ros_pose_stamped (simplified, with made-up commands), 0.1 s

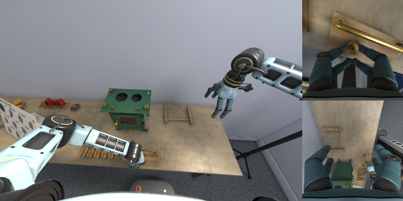R 456 -270 382, -1 2 -100, -100 -1 1, 101, tips 19 -59 131, 19 59 131, -19 59 131, -19 -59 131. L 265 94 28, 0 0 -100, 34 -94 0, 18, tips 19 17 130, 19 -17 130, -19 -7 127, -19 5 126. Base. Camera 131 4 783, 64 4 -77, 6 -100 0
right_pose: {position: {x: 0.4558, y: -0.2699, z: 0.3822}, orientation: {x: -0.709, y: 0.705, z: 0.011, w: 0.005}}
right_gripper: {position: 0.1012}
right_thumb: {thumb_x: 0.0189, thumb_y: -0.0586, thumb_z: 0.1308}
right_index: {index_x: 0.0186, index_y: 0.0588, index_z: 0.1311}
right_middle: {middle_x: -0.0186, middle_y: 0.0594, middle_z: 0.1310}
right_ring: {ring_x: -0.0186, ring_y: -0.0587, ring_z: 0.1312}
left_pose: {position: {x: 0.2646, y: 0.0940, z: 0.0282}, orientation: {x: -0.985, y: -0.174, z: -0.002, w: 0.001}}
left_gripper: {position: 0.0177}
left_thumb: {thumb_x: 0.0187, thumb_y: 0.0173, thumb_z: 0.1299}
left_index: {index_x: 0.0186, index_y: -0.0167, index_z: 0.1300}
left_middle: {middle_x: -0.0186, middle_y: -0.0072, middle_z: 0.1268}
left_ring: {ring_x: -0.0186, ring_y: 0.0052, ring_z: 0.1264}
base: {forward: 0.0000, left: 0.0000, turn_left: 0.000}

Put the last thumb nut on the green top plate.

right_pose: {position: {x: 0.4558, y: -0.2698, z: 0.3822}, orientation: {x: -0.709, y: 0.705, z: 0.010, w: 0.005}}
right_gripper: {position: 0.1016}
right_thumb: {thumb_x: 0.0189, thumb_y: -0.0588, thumb_z: 0.1307}
right_index: {index_x: 0.0186, index_y: 0.0594, index_z: 0.1306}
right_middle: {middle_x: -0.0186, middle_y: 0.0591, middle_z: 0.1306}
right_ring: {ring_x: -0.0186, ring_y: -0.0593, ring_z: 0.1309}
left_pose: {position: {x: 0.2644, y: 0.0944, z: 0.0369}, orientation: {x: -0.985, y: -0.174, z: -0.002, w: 0.001}}
left_gripper: {position: 0.0021}
left_thumb: {thumb_x: 0.0187, thumb_y: -0.0037, thumb_z: 0.1199}
left_index: {index_x: 0.0186, index_y: 0.0143, index_z: 0.1130}
left_middle: {middle_x: -0.0186, middle_y: 0.0128, middle_z: 0.1148}
left_ring: {ring_x: -0.0186, ring_y: -0.0148, ring_z: 0.1144}
